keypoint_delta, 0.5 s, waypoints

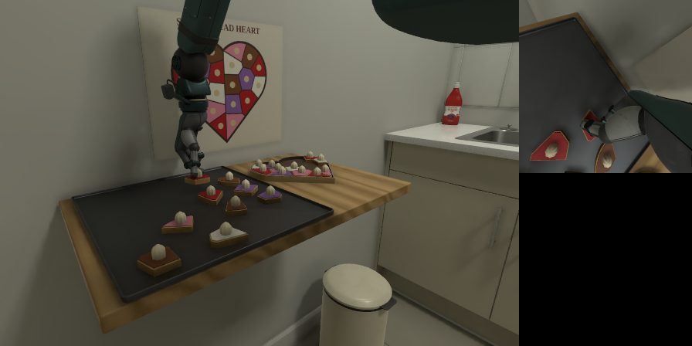R -131 195 643, 46 80 -38, -62 60 51, 0, tips 47 35 121, 20 44 118, 5 40 64. Base. Camera 234, 0 30 96, 100 1 0

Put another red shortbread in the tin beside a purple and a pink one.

R552473537468500470474500476t498503500i500499500m500500500 B500500500
